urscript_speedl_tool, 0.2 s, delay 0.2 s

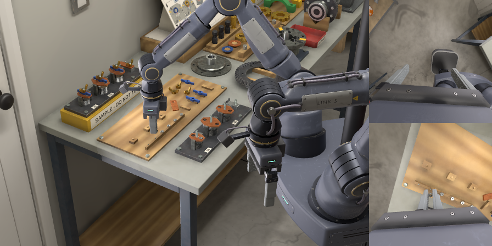R -115 1148 1598, 0 100 0, 5 0 100, 10. L 156 901 1040, 0 100 0, -21 0 98, 110. Base. Camera 1210, -1 58 82, 100 1 0

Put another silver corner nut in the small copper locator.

speedl(in_tool([-0.218, -0.030, -0.034, 0.00, 0.00, 0.00]), a=5) # right
rq_move(255) # right
speedl(in_tool([0.000, 0.000, 0.000, 0.00, 0.00, 0.00]), a=5) # left
rq_move(0) # left
set_base([0.000, 0.000, 0.00])
